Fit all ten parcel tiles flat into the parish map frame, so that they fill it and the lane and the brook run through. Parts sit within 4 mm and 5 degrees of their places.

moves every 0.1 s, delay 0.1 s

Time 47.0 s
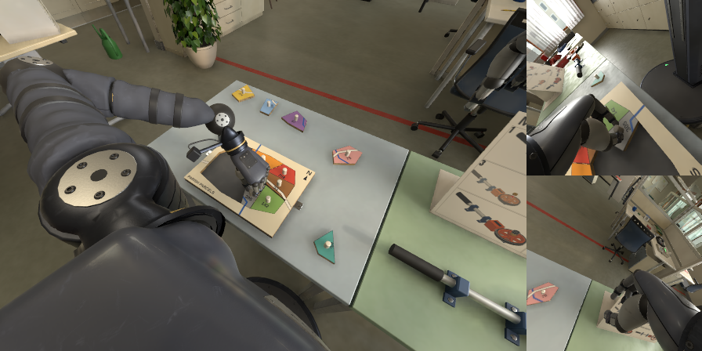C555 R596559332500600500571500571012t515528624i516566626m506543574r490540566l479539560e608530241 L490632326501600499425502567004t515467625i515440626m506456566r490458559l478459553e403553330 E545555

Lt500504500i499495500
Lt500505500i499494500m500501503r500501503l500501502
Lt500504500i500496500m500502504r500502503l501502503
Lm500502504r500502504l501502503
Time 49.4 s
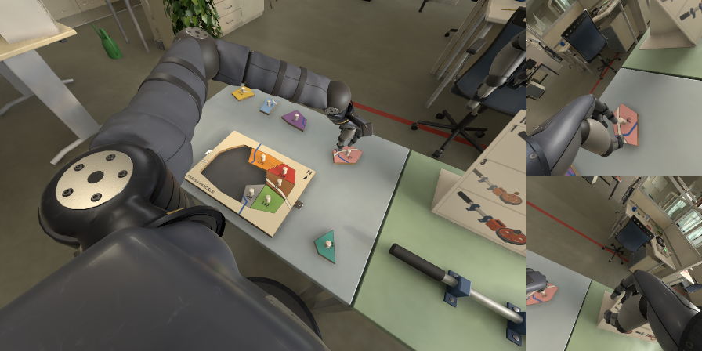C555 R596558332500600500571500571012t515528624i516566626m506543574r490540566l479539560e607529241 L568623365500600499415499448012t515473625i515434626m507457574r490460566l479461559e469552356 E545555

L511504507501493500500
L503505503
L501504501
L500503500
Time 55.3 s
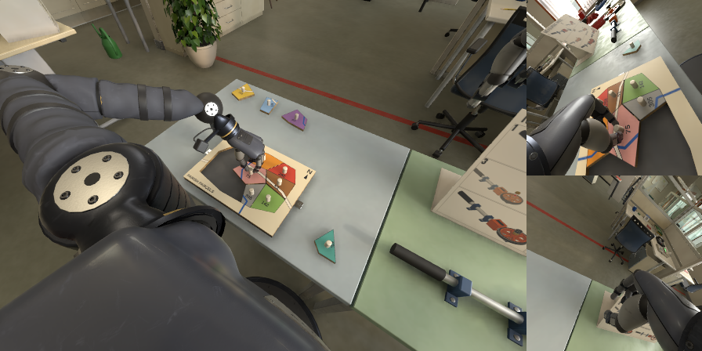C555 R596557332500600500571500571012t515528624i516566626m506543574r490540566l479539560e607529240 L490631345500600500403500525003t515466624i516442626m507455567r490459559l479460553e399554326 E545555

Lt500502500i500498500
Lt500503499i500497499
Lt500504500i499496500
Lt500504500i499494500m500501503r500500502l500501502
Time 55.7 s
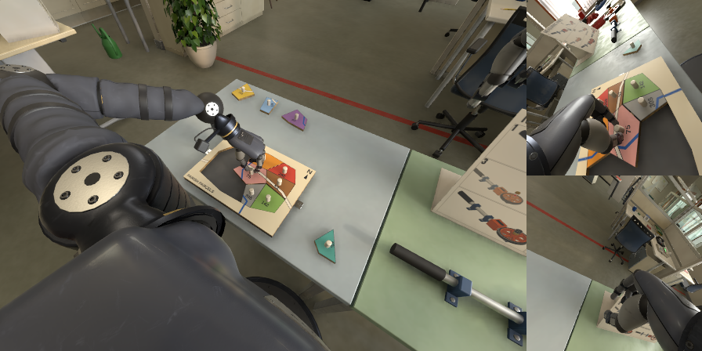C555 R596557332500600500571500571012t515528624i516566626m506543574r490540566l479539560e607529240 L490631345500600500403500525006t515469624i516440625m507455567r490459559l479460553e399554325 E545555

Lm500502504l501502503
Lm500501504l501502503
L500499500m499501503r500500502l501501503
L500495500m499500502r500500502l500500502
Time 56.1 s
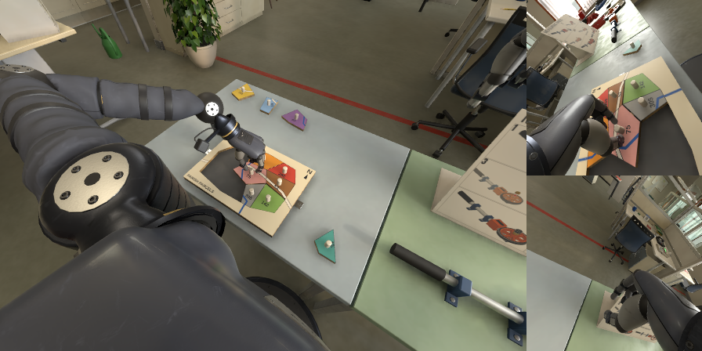C555 R596557332500600500571500571012t515528624i516566626m506543574r490540566l479539560e607529240 L490631345500600500403500525012t515472624i515434626m507457571r490459561l479462556e399554325 E545555

L501491500m500500502
L501486501m500500502r500500502l500500501
L503483505m500499502r500500502l500500501
L508485513499499500500l500500501
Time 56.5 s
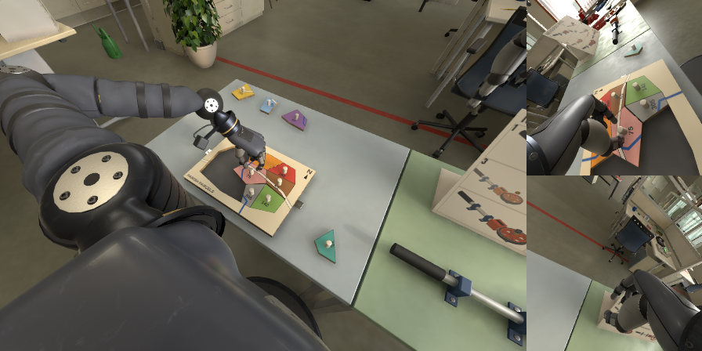C555 R596557332500600500571500571012t515528624i516566626m506543574r490540566l479539560e607529240 L490626345500600500403500525012t515472624i515434626m506457573r490459563l479462558e398554325 E545555

L515490523499498500500r500500502l500499501
L522495535500498500500r500501501
L527498544501497500500r500501501
L530500549501496500500r500501501
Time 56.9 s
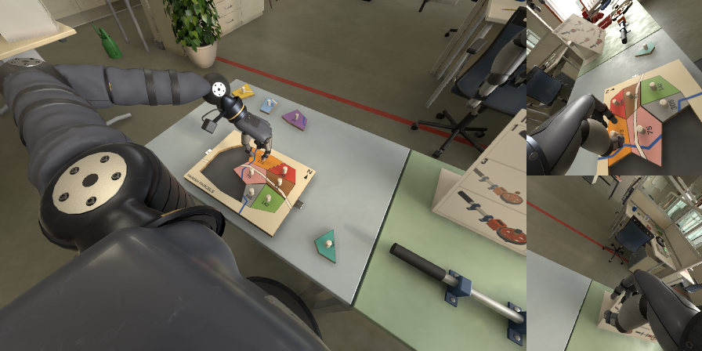C555 R596557332500600500571500571012t515528624i516566626m506543574r490540566l479539560e607529240 L498622357500600500402501522012t515472624i515434626m506456574r490459565l478461559e408553335 E545555

L532500551500496500500
Re500499500 L532500552500496500500e545493530
L532500552501496500500
L532499553502496500500
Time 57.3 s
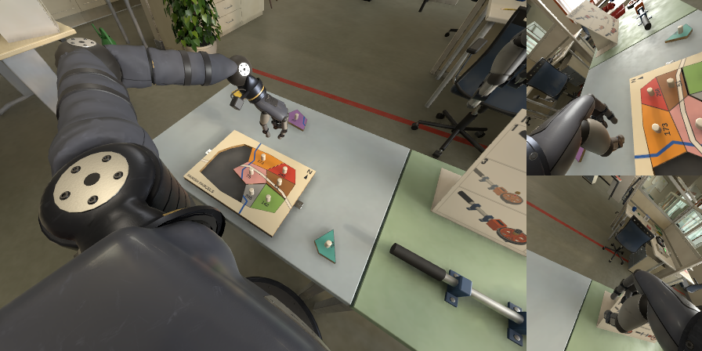C555 R596558332500600500571500571012t515528624i516566626m506543574r490540566l479539560e607528240 L511623379500600499401500516012t515472624i515434626m506456574r490460566l478461559e427551348 E545555

L531501551501497501500
L531500550501497500500
L529500547501497500500e555505512
L523502538501497500500
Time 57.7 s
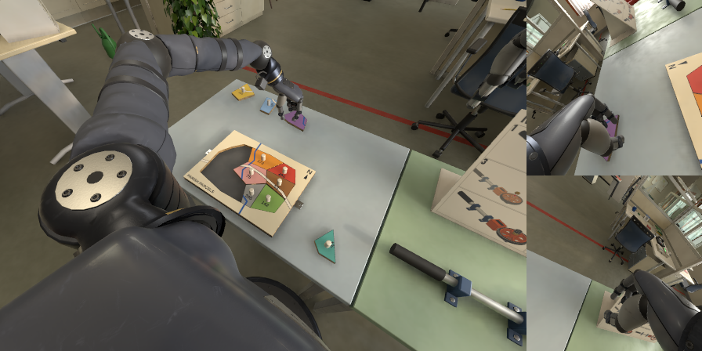C555 R596558332500600500571500571012t515528624i516566626m506543574r490540566l479539560e607529240 L524622401500600499401500512012t515472624i515434626m506456574r490460566l478461559e450553355 E545555

L518502529501497500500
L510505517
L504505509
L500505503
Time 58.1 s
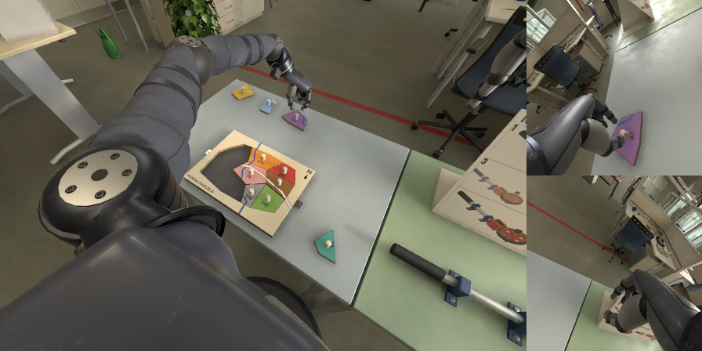C555 R596558332500600500571500571012t515528624i516566626m506543574r490540566l479539560e607528240 L531624412500600499400500509012t515472624i515434626m506456574r490460566l478461559e463557356 E545555

L500503501
L500502500
L500502500
hold
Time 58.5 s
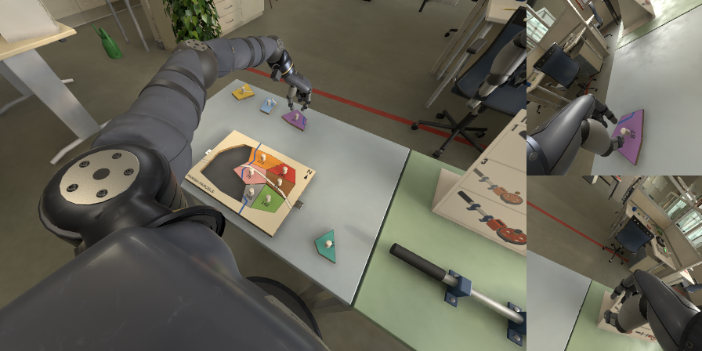C555 R596558332500600500571500571012t515528624i516566626m506543574r490540566l479539560e607528240 L531625412500600500400500509012t515472624i515434626m506456574r490460566l478461559e463558356 E545555

hold
hold
L500506500
L501513500t500495500i500505500
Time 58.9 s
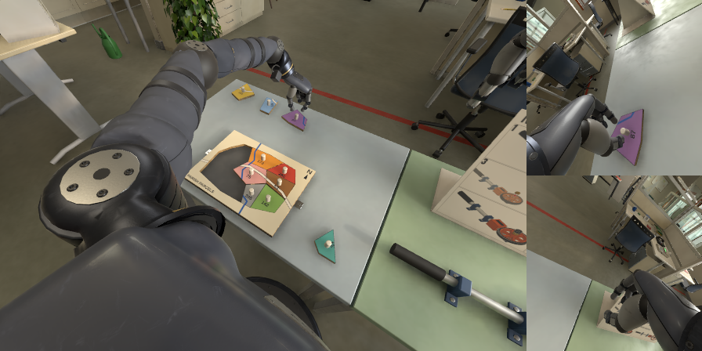C555 R596558332500600500571500571012t515528624i516566626m506543574r490540566l479539560e607529240 L531626412500600500400500509012t515472624i515434626m506456574r490460566l478461559e464558356 E545555

L501517500i500506500
L501515500t501495500i501507500
L500510499t500495500i501507500
L500505500t500495500i501507500
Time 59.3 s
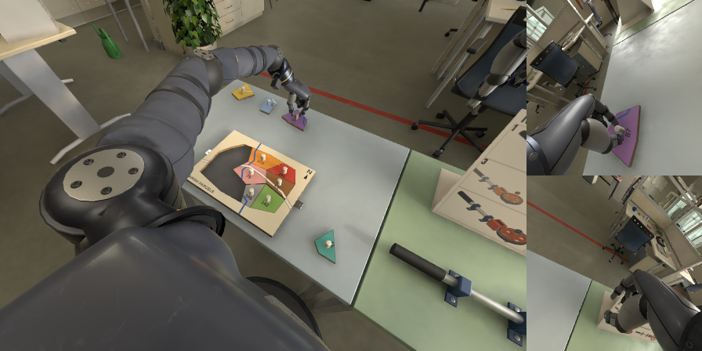C555 R596558332500600500571500571012t515528624i516566626m506543574r490540566l479539560e607529240 L531632412500600500400500509004t515467625i516440626m506456574r490460566l478461559e466562355 E545555

Lt500499499i500503499
Lt501495498i501507497m500500498r500500498l500500499
Lt501494498m500500497r500500497l501500497
Lt501491498i501507498m500500497
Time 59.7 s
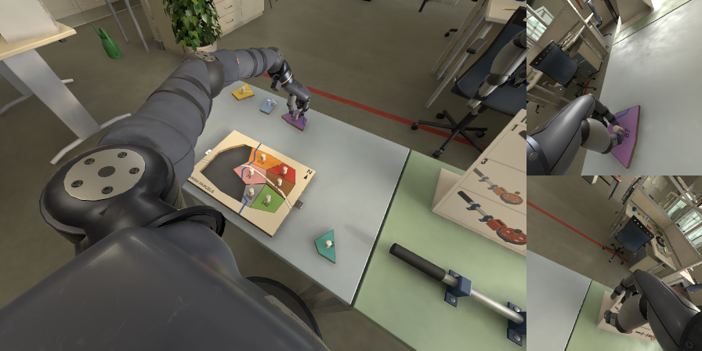C555 R596558332500600500571500571012t515528624i516566626m506543574r490540566l479539560e607529240 L531633412500600500400500509003t515467624i516442625m506456573r490460565l478461558e466562355 E545555

L500498499m500500497r500500497
L500494499t500493498m500500497r500500497l500500498
L499489500
L498483498m500500497r500499498l500499498
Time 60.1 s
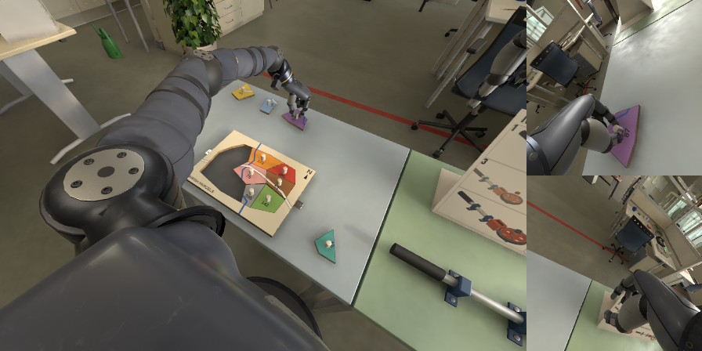C555 R596558332500600500571500571012t515528624i516566626m506543574r490540566l479539560e607529240 L531631412500600500400500509003t515466624i516442626m506456569r490460561l479461555e465561355 E545555

L496478495
L491476487500499500500e470479500
L483479477500498500500t501493499m500500499r499499499l500500499e457476498
Re501503500 L474486465500498500500
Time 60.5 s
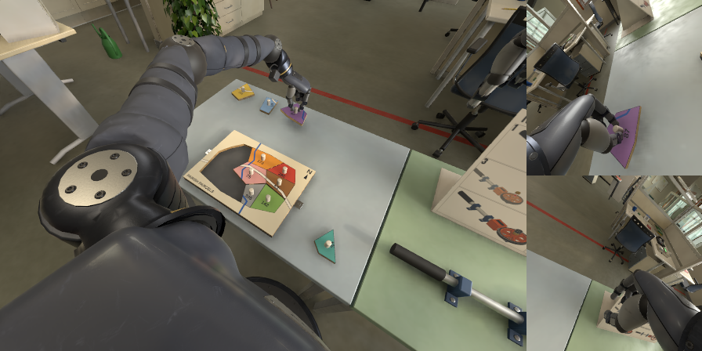C555 R596558332500600500571500571012t515528624i516566626m506543574r490540566l479539560e607529240 L527622407500600500400500507003t514467624i516442626m506456567r490459560l479460554e452553355 E545555

L467491456500497500500
L463496450499497500500
L463498448499497500500
L462500447499497500500
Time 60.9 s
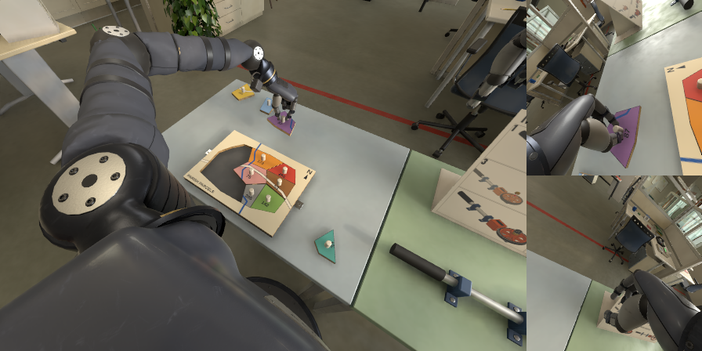C555 R596558332500600500571500571012t515528624i516566626m506543574r490540566l479539560e607529241 L512620387500600501400500502003t514467625i516442626m506456567r490459559l478460554e426550347 E545555

L462500447499497500500
L462500447499497500500
L462500448499497500500e452512456
L461500448499497500500e456516451
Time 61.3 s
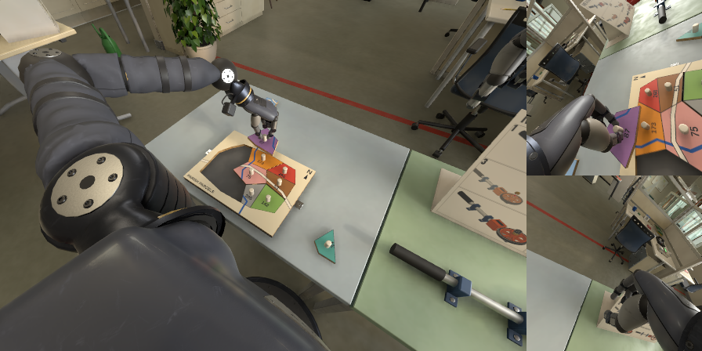C555 R596557332500600500571500571012t515528624i516566626m506543574r490540566l479539560e607529241 L496619364501600501400501497003t514467625i516442626m506456567r490459559l478460554e403554330 E545555

L462500448499497501500
L463500450499497501500t502493498
L464501453499497501500e469507441
L471504462499497500500e478506448
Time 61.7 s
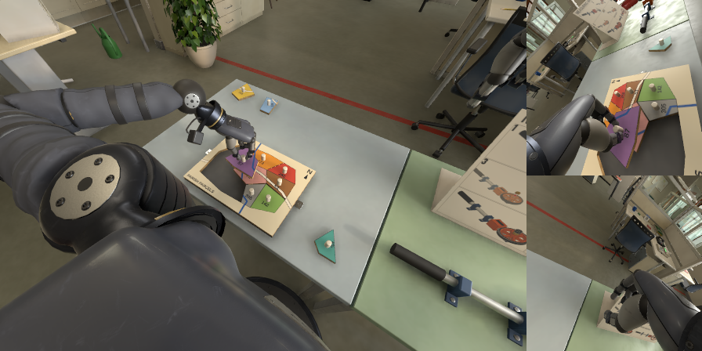C555 R596557332500600500571500571012t515528624i516566626m506543574r490540566l479539560e607529241 L480619343501600501400501492003t515466625i516442626m506456567r490459559l478460554e387559306 E545555

L478508471e487503461
L486512483
L493513492500500501500
L498512498
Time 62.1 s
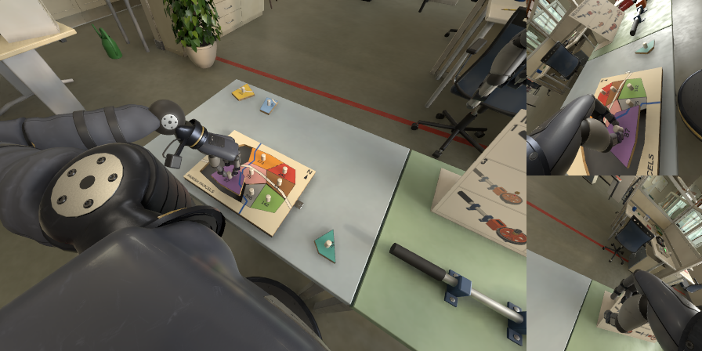C555 R596558332500600500571500571012t515528624i516566626m506543574r490540566l479539560e607529241 L474624334501600501400501490003t515466625i516442626m506456567r490459559l478460554e384559294 E545555

L499510499
L500506500
hold
hold
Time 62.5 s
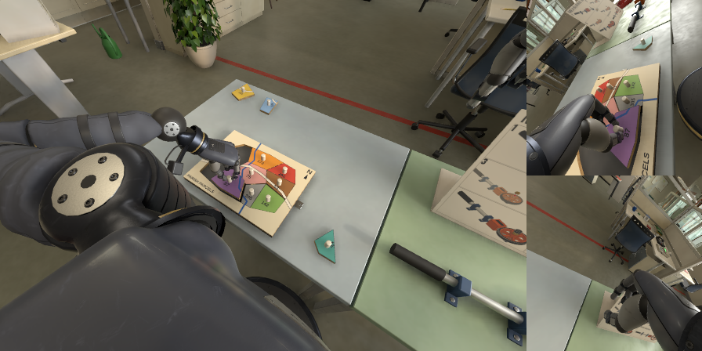C555 R596558332500600500571500571012t515528624i516566626m506543574r490540566l479539560e607529241 L474627334500600500400500490003t515466625i516442626m506456567r490459559l478460554e384559295 E545555

L500500500
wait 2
L500500500499499501500
L500501500499498502500
L500502500
L500502499500499500500
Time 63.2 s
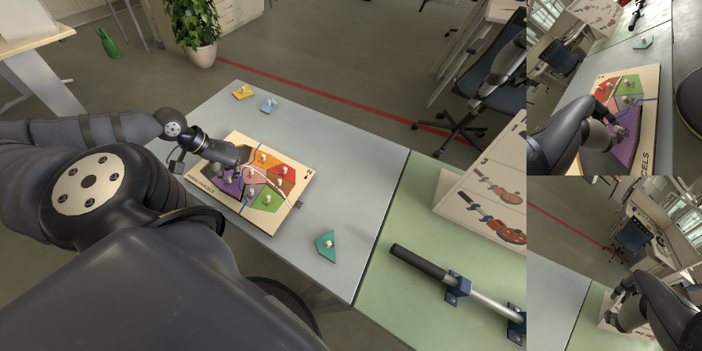C555 R596558332500600500571500571012t515528624i516566626m506543574r490540566l479539560e607529241 L474627334498600500401498489003t515466625i516442626m506456567r490459559l478460554e384559296 E545555

L500502500
L500503500
L500504500
L500505500
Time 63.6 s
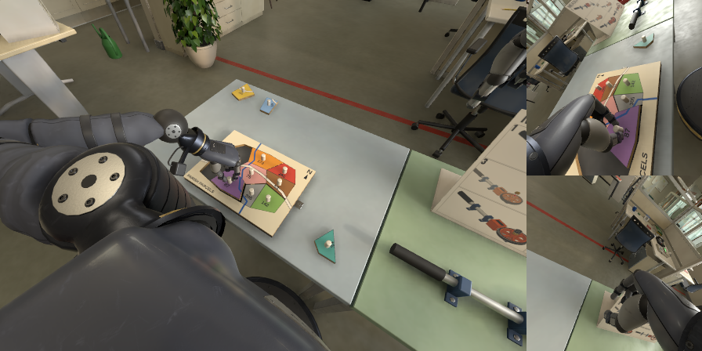C555 R596558332500600500571500571012t515528624i516566626m506543574r490540566l479539560e607529241 L474629334499600500401499488003t515466625i516442626m506456567r490459559l478460554e384559297 E545555

L500505499
L500504499
L501503498
L502502496t501494498i501505498e501503500
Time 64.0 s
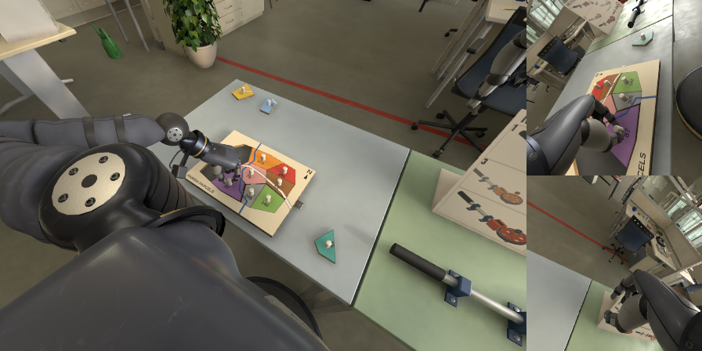C555 R596558332500600500571500571012t515528624i516566626m506543574r490540566l479539560e607529241 L474631334499600500401499488003t515466625i516442626m506456567r490459559l478460554e384558297 E545555

Lt500498500i500502500
L501499499t500501500i500499500
Lt500502500i500498500
L500499500t501503500i500497500
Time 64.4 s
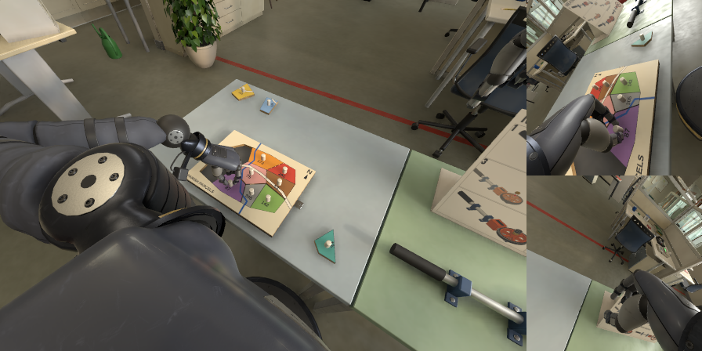C555 R596558332500600500571500571012t515528624i516566626m506543574r490540566l479539560e607529241 L474631333499600500401499488005t515468625i516441626m506456567r490459559l478460554e384559297 E545555

Lt500504500i499496500
Lt500506500i499493500m500500502r500500502l500500502
Lt500503499r500501505l500500503
Li500497499m500500502l500500503
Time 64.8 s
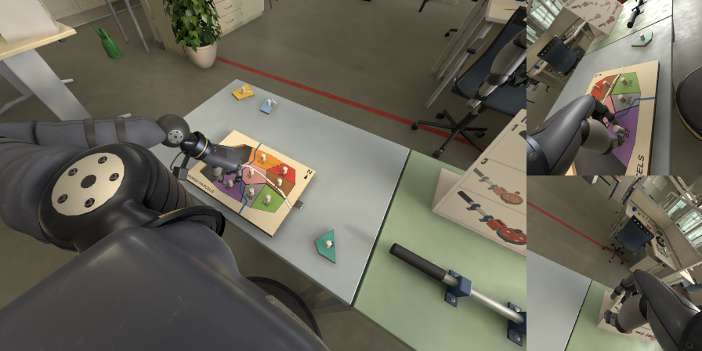C555 R596557332500600500571500571012t515528624i516566626m506543574r490540566l479539560e607529241 L474631333499600500401499488012t515473625i515436626m506456568r490459560l478460554e384559297 E545555

Lm500500502r500501503
L500496500m500500502r500500502l500500502
L500492500m500500502r500500502
L503487500m500500502
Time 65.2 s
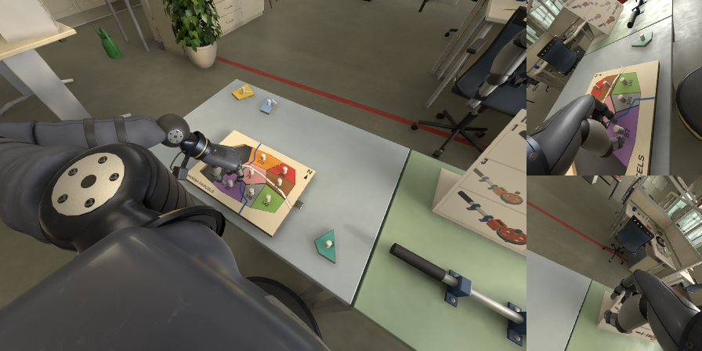C555 R596558332500600500571500571012t515528624i516566626m506543574r490540566l479539560e607529241 L474629333499600500401499488013t515473624i515434625m507456570r490460565l478460557e384559296 E545555

L507483500500501501500m500500502l501500501
L521484500500503500500m500500502
L536489501500504500500m500500502l501501501e517501542
L553495500500506500500e530497564
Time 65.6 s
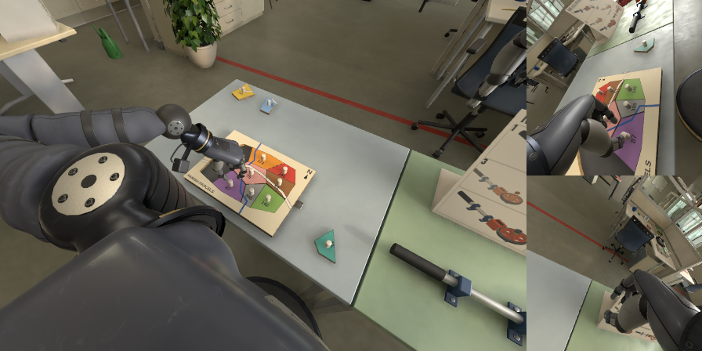C555 R596557332500600500571500571012t515528624i516566626m506543574r490540566l479539560e607529241 L481623333499600500400499491013t515473624i515434625m507456572r490460566l479460559e387559306 E545555

L566498497500508500500m500500502e547489579
L570500490500510499500
L568500483500510499500
L561500474500510499500
